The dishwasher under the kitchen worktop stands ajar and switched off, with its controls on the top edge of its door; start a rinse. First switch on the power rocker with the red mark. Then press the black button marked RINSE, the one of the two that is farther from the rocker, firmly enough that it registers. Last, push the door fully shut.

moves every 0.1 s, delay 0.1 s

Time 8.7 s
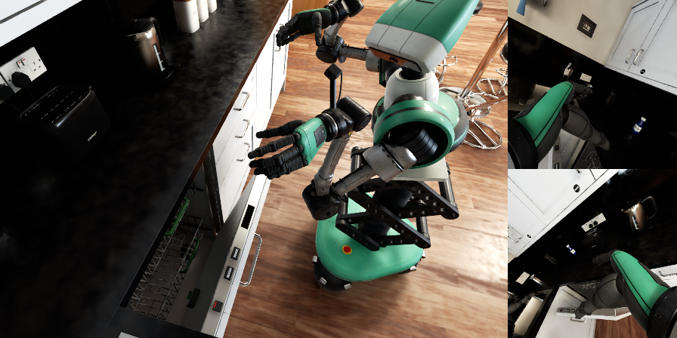C548 R528603464466532412407503537096t515488623i521606624m504606625r487607622l472604602e574653552 L500607358405530500511535593096t515512623i521394624m504394625r487393622l472396602e548687384

hold
Lt507496501i500497499m500499500
Lt537474501i501491496m500491499r500496499
Lt558443487i503475486m500478495r499487495l497496497
Lt551418467i505469479m500461482r497472485l494491493
Lt512411453i505470475m500464479r496469480l490484486
Lt487437463i503483483m501480487r496478484l491484485
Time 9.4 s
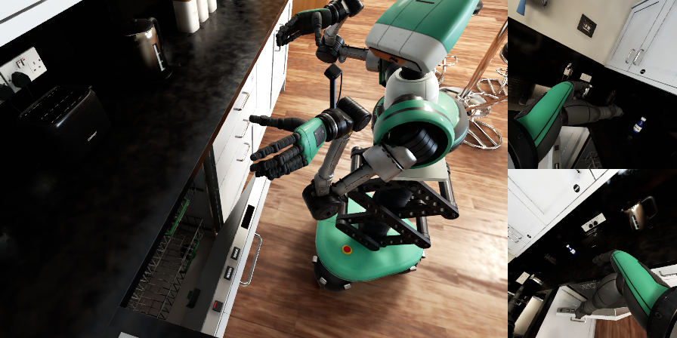C548 R528603464466532412407503537096t515488623i521606624m504606625r487607622l472604602e574653552 L500607358405530500511535593075t573462613i524373613m504371620r486379616l470394601e548687384

Lt479467480i501496496m501493493r498491492l494492492
Lt488490495i499502502m500501500l497497497
Lt495505505i493525519m499526515r500512509l499501500
Lt492521512i490559528m499572516r502555520l502523512
Lt483535511i492580521m501598482r506592495l510563506
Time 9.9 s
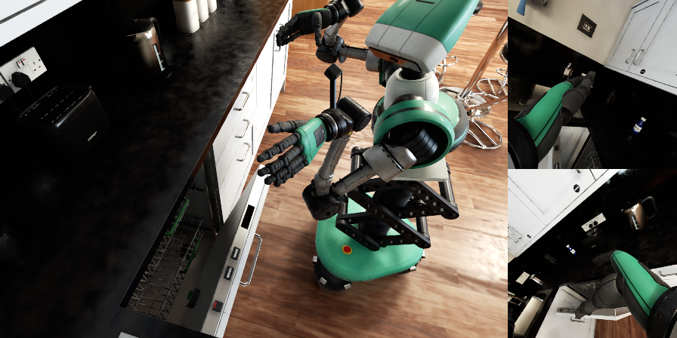C548 R528603464466532412407503537096t515488623i521606624m504606625r487607622l472604602e574653552 L500607358405530500511535593025t559400578i524365606m504356609r483360603l461382591e548687384

Lt471544501i497565507m503577455r507584461l515575477
Lt472537494i500535498m502536455r504547448l512552456
hold
Li500504499m500501494l503502484
Lt495503496m500500498r500501496l501500495
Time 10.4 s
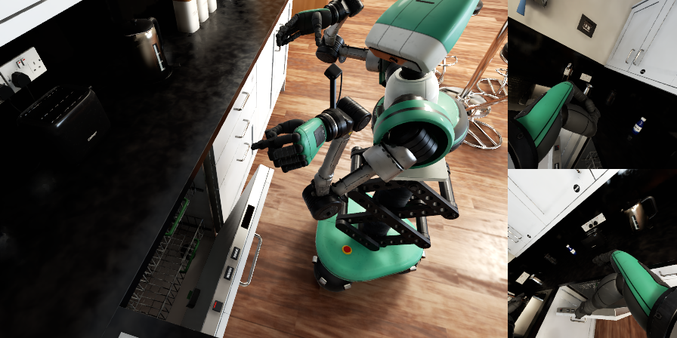C548 R528603464466532412407503537096t515488623i521606624m504606625r487607622l472604602e574653552 L500607358405530500511535593000t526452584i516447626m506456577r490459570l477461564e548687384

L497507494497501499500t499502498i501504499r500500498
L492517486493502498500t499501499i501503499
L488529477489504496500t499501499
L485537471486505495500i500501500
L485541469484505495500
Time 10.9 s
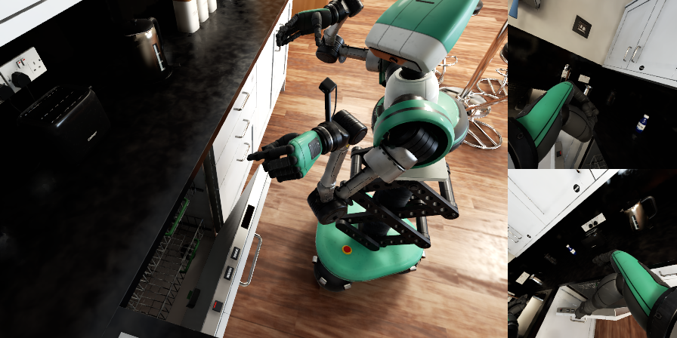C548 R528603464466532412407503537096t515488623i521606624m504606625r487607622l472604602e574653552 L497614353406533500515543589000t522456581i518452624m506456575r490460566l478461559e555693383

R501499500 L486542469484505496500
L488543469484505496500
L490544469484505495500
L491545470484505495500
L491546471484505495500
